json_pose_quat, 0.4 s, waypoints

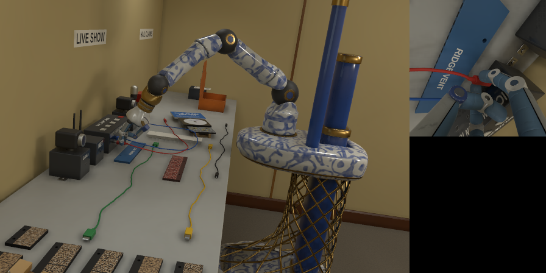R 647 279 47, 43 1 -90, 90 3 43, 19, tips 0 28 102, 11 4 146, -12 4 146. Base. Camera 254 1697 508, 7 -96 -27, -99 -10 12
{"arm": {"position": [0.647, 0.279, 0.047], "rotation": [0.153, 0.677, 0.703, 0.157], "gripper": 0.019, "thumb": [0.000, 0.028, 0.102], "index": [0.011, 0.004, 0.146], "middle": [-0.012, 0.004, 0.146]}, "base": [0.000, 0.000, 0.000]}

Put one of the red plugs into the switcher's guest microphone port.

{"arm": {"position": [0.662, 0.278, 0.047], "gripper": 0.002, "index": [-0.005, 0.003, 0.139], "middle": [0.003, 0.002, 0.139]}}
